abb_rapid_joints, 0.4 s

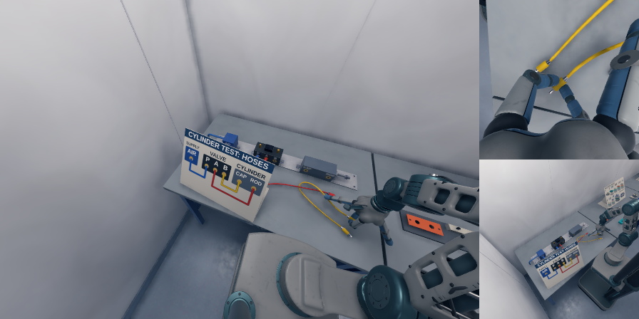R joints 86 -77 12 135 0 32 20, 343 -211 857, 0 -1 -100, 88 -48 0, 7, tips 0 -13 156, 127 0 135, 0 13 156, -126 0 136. Torso joints 580. Base. Camera 10 184 1544, 57 18 -80, 30 -96 0
MoveAbsJ [85.8,-76.8,12.4,135.2,0.4,32.5,19.5], vmax, fine, tool0;
g_MoveTo 7.2;
Set_thumb [0.0,-12.7,156.1];
Set_index [127.2,0.0,134.9];
Set_middle [0.0,13.5,156.2];
Set_ring [-126.4,0.0,135.8];
Set_torso [580.3];
Set_base [0.0,0.0,0.0];

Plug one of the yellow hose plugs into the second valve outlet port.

MoveAbsJ [74.8,-83.1,8.7,132.4,1.7,39.2,9.9], vmax, fine, tool0;
g_MoveTo 0.0;
Set_thumb [0.0,12.5,139.9];
Set_index [127.6,0.0,134.6];
Set_middle [0.0,-26.4,123.1];
Set_ring [-126.2,0.0,135.7];
Set_base [-0.1,0.0,0.0];
